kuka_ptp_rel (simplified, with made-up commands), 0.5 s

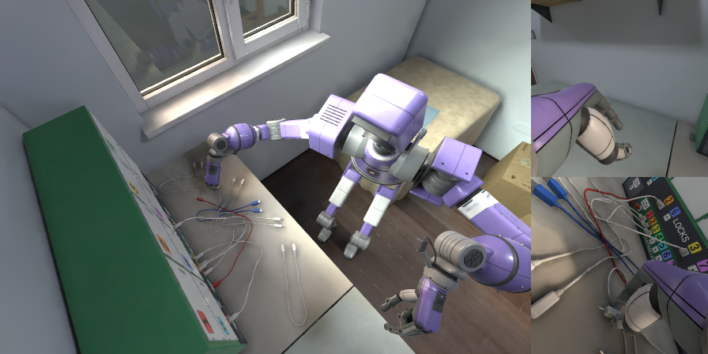R joints 18 53 40 91 75 -74 -60, 419 -564 19, 16 -25 -96, 85 53 0, 0, tips 12 36 124, 18 56 126, 7 44 63, -10 42 56. L joints 120 68 -61 129 58 -79 99, 540 202 302, 43 -44 -79, -85 -50 -19, 13, tips 15 -27 124, 15 -67 125, 6 -44 74, -10 -40 66. Torso joints 344. Base. Camera 717 36 1006, -40 -37 -84, -59 81 -7

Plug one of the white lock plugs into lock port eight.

R: PTP_REL {A1 -1.44, A2 -1.14, A3 1.07, A4 2.53, A5 -0.61, A6 -0.24, A7 1.15}
L: GRIP(13.0)
